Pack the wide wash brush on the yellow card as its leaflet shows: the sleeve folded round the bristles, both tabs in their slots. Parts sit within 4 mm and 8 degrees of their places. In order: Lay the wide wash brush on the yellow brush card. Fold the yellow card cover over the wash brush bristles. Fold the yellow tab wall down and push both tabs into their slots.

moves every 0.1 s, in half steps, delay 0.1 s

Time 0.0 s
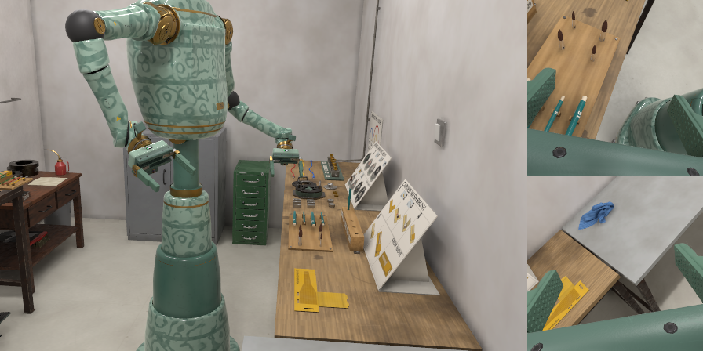C515 R445581541574543448436518425110e387489554 L527625723506563422401497490110e462554771

hold
B502499495
B507498484
B513496468
B518493453
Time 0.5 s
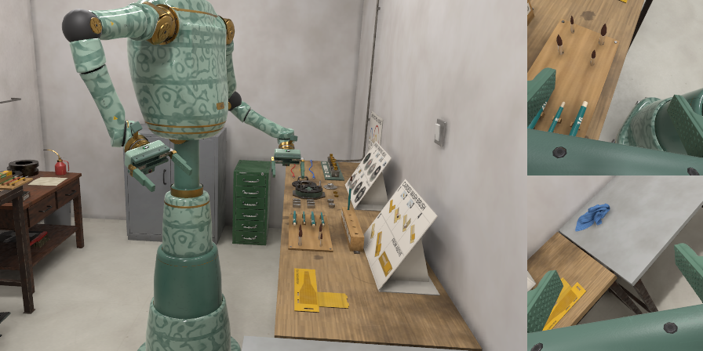C515 R440581539571543444433518428110e383489555 L531625716502563422400497495110e469554768

B523491441
B527489434
B528489431
B527489431
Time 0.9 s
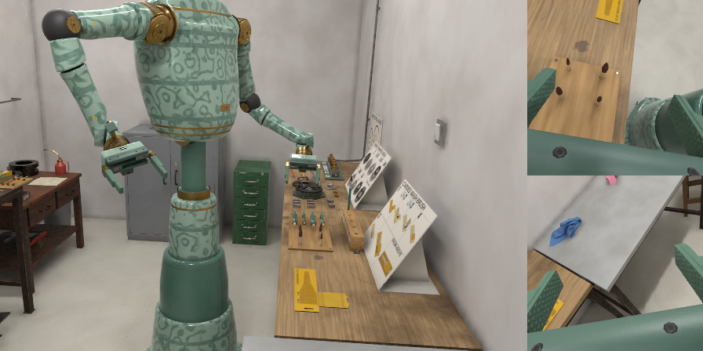C515 R421581530559543432420518442110e368489557 L543625688487563423401497514110e492554751

B525490436
B522492445
B517494457
B511496473
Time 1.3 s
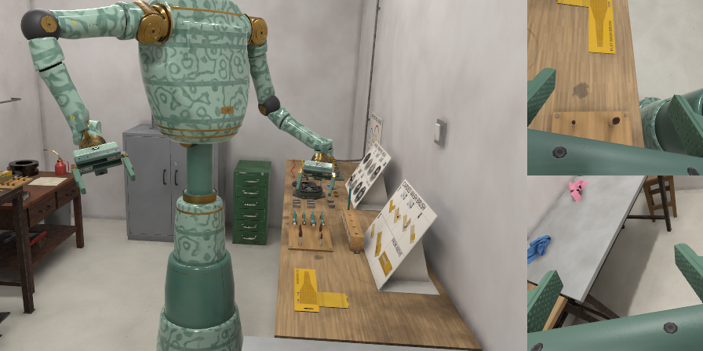C515 R403582527547543423412518456110e354489562 L549625662475563427405497530110e509554732

hold
hold
hold
hold
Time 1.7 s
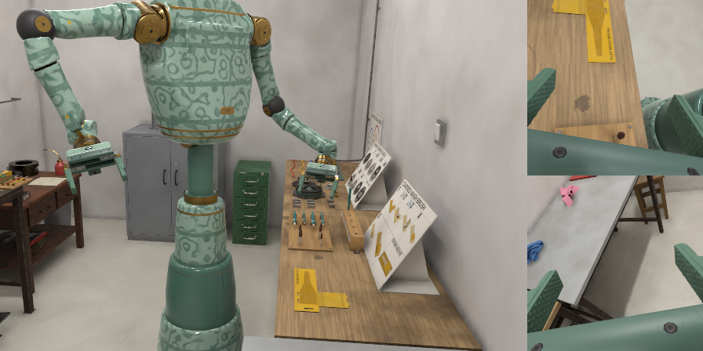C515 R401581527546543422411518458110e353489563 L550625659473563427405497532110e510554730

hold
hold
hold
hold
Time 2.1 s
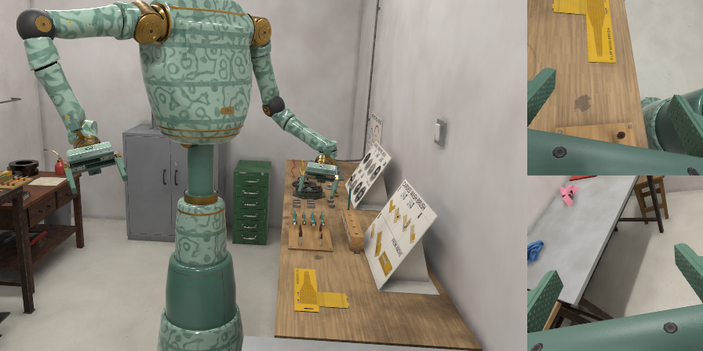C515 R401581527546543422411518458110e353489563 L550625659473563427405497532110e510554730

R501498502500500500490 L499498503500502500460
R507496500 L507494507502508499460
R514494500501500502500 L515488512503516498461
R517492500501498502500 L522482519506526498500
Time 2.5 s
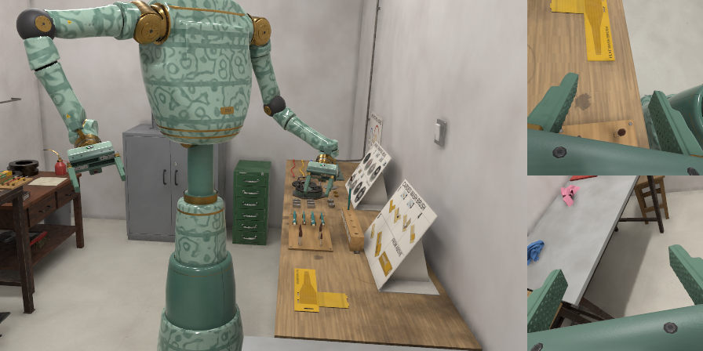C515 R402581527546543422411518458100e353489563 L551624660470564429407497537070e513553730

R517492500501498502500 L527476525506534498500
R517492500 L530472530505536497500
R517490500501500502500 L530472530507538496500
R519490499502498503500 L530472530507538496500
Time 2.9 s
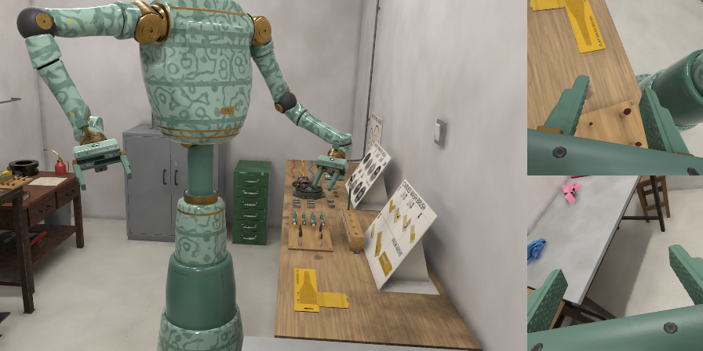C515 R406579527546544423411517457100e354488562 L557619666455568442420497559051e525548728

R523488499502498503500 L532472529507538496500
R528486498502498503500 L532472529507538496500
R530486502502498503500 L533472531506538494500
R530486502502498503500 L533472531504538495500
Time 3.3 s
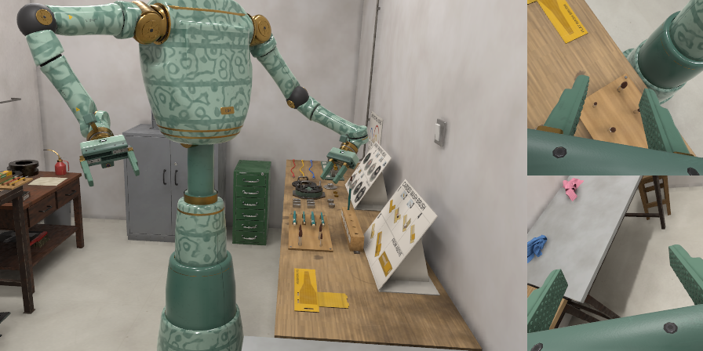C515 R412576527545547424411515456100e355486561 L564613673444572459439498579051e536542724

R530484502502498503500 L533472531504538495500
R529484500502498503500 L533472531504538492500
R531486499502498503500 L533472531504538492500
R531486499502498503500 L535472530503538493500
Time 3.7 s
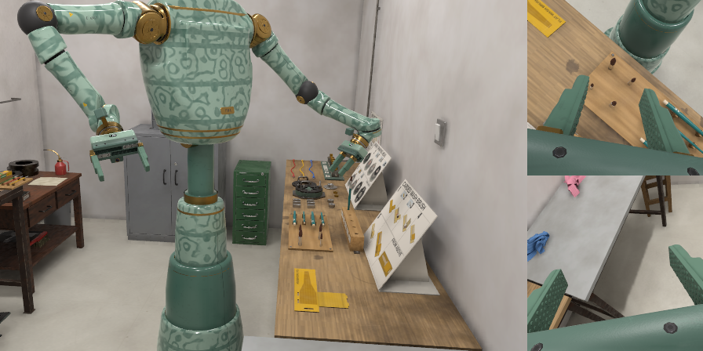C515 R418573527545549426412513455100e355485561 L571607679439576477463498593051e544536718

R530486502502498503500 L535472530503538493500
R529484500 L536472531503538493500
R531484499502498503500 L537474530502536492500
R531484499502496503500 L536474529502538492500
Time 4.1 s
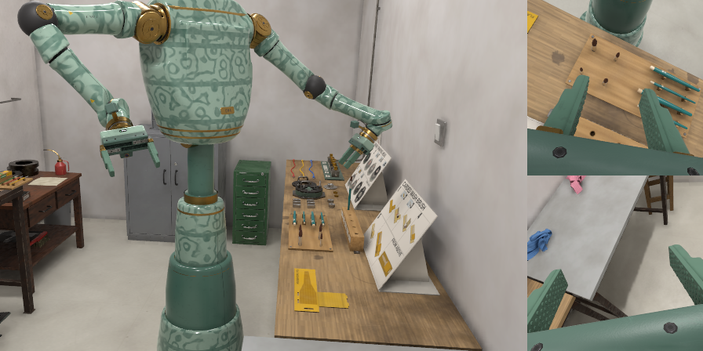C515 R425570526545551427412512454100e355485560 L579601686439579495490499599051e550531713

R532486500502498503500 L536472531502538492500
R531486499502498503500 L537472530500538493500
R531486499502498503500 L537472530500538493500
R531484499501498504500 L538472528498538494500
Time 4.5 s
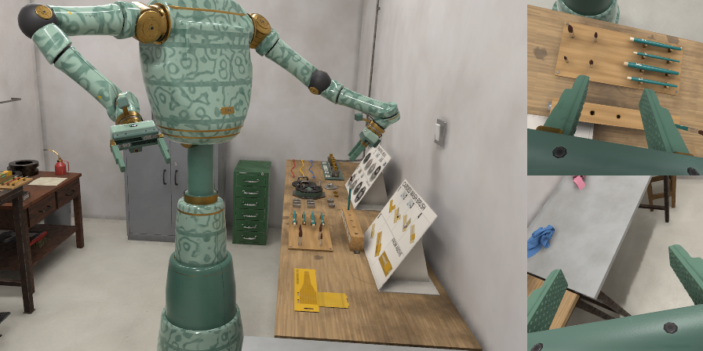C515 R431567526544554428412510453100e355487560 L587595692445583512518498598051e554526710

R531484499501498504500 L538472528498538494500
R531484499502498503500 L538472528497536492500
R531484499 L539472529497536492500
R532484500501498502500 L539472529497538492500
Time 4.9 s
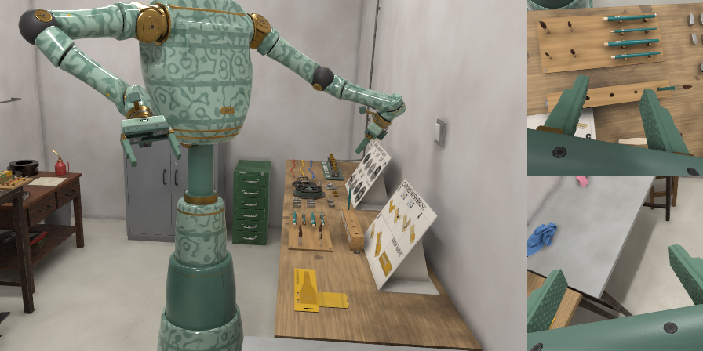C515 R438564525544556429413508452100e355491561 L596589698454586524544499590051e556523710

R532486500502498503500 L540472526497538492500
R531486499502498503500 L541474528496536493500
R531486499502498503500 L541474528497536495500
R531484499501498504500 L540472526495538496500
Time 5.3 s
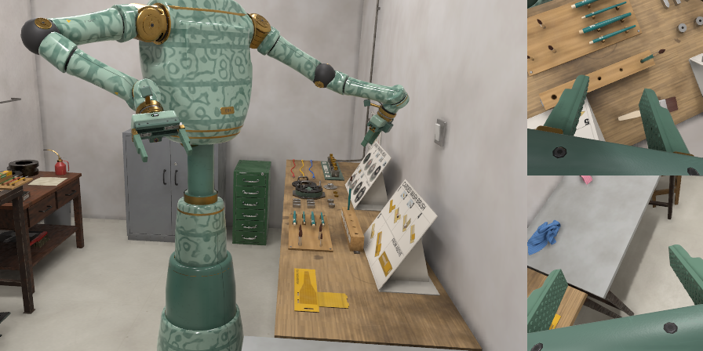C515 R445561525543558431413506451100e356497561 L604584704466588532567499574051e557520712

R531484499501498504500 L540470526494538494500
R530484502502498503500 L540472526494538494500
R530486502502498503500 L540472526494538494500
R528486503 L540472524495536496500
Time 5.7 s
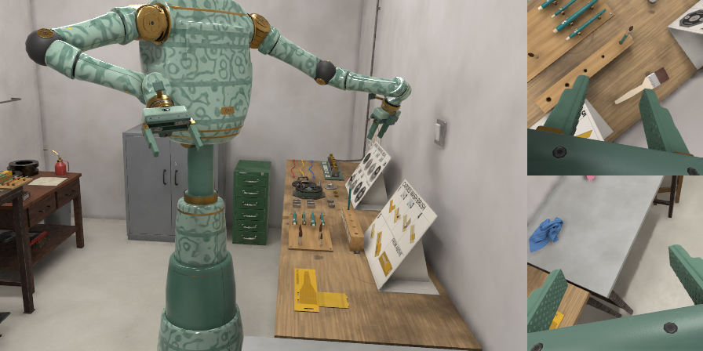C515 R451558525542560432414504450100e359503561 L613578710479591536585499552051e558517717

R527486501501498502500 L540472524493536497500
R527486501502496503500 L540472524493538497500
R528486503 L540472526493538497500
R528486503499498503500 L538472525493538497500
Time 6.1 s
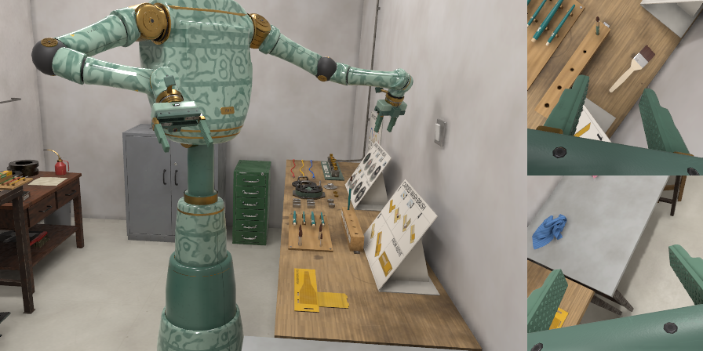C515 R457555525542562434414503448100e363509561 L622572715490593536596500527051e560514720

R526486502499498503500 L540472524492536498500
R518488502 L539472522492538498500
R514492503501500502500 L537472523493538500500
R514492503501500502500 L537472523493536500500
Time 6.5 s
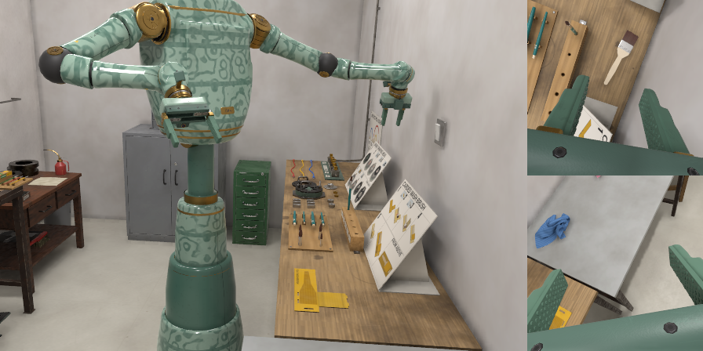C515 R462553526542563434415501448100e367513560 L630566720500595531600500499051e561510723

R513492501501498502500 L536474521494534499500
R514492503501498502500 L528478517496528501500
R512494504 L518484512497520499500
R507496503501500502500 L509492506499510498500
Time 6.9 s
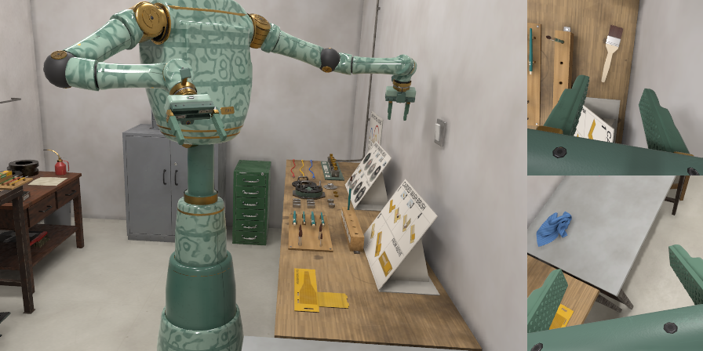C515 R465551526541564435415500447100e370516560 L636561723505596527598500479051e562506723

hold
hold
hold
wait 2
R500502500 L500504500
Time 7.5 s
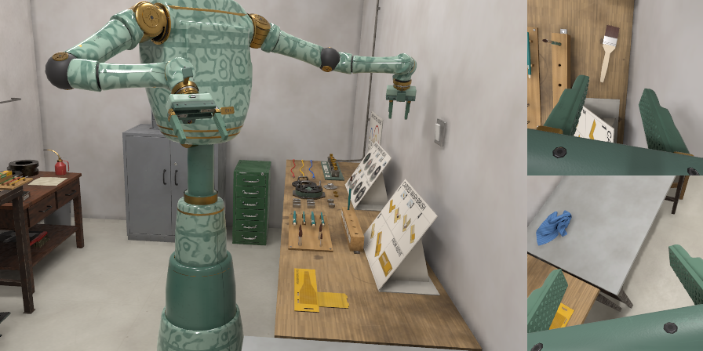C515 R465551526541564435415500447100e370516560 L637561724506596527597500478051e562505723

R500510500e500510500 L500510500e501512494
R500518500e499518498 L499516498e501522494
R498524501e501522497 L499524498e501528497
R500528500e499526496 L500528500e502532499
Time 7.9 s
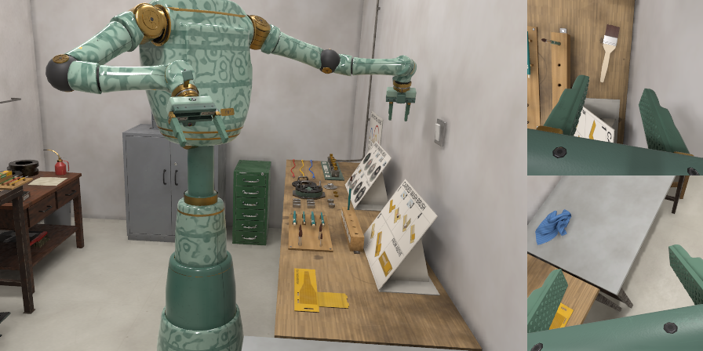C515 R465554526541564435415500447100e370519559 L637564723506596527597500478051e562509722

R500536500e501534497 L499536503e501540497
R500542500e499536498 L498542501e501542497
R498548501e500538500 L498548501e499542496
R497544499e499536498 L500544500e499540496
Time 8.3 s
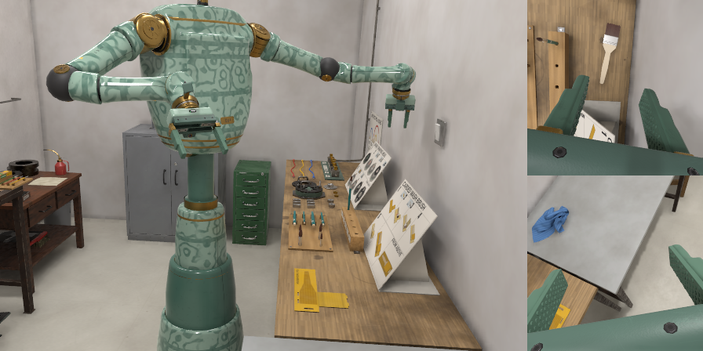C515 R465562526541564435415500447100e370527559 L637572723506596527597500478051e562518721

R498540501e499536498 L500540500e501540497
R500534500e501536497 L500536500e500538500
R500536500e501536497 L498536501e500540500
R498536501e501534497 L498534501e500538500
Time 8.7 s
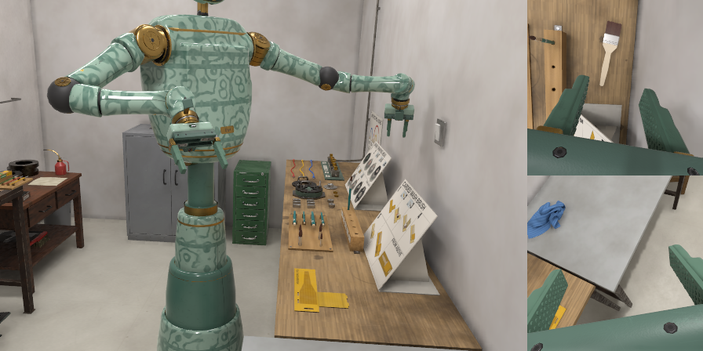C515 R465571526541564435415500447100e370534559 L637581723506596527597500478051e562527721

R498534501e501534497 L500534500e502536499
R500538500e501536497 L500538500e502538499
R500540500e501538497 L500538500e502540499
R499538498e501538497 L499538498e500542500
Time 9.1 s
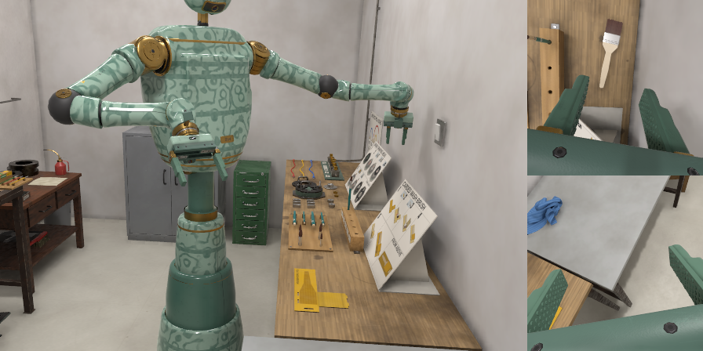C515 R465580526541564435415500447100e370542559 L637589723506596527597500478051e562535721

R499538498e499538498 L500540500e500542500
R498538501e501538497 L498540501e500542500
R498540501e501538497 L498540501e500542500
R500538500e501538497 L498538501e502540499
